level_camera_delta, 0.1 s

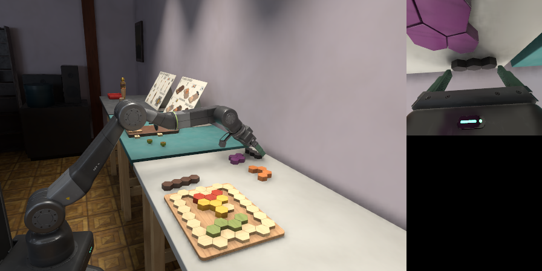R 239 394 1108, 63 71 32, -46 0 89, 110. Camera 1245, 1 29 96, 100 -3 0

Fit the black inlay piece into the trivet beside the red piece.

R500505500500500500501
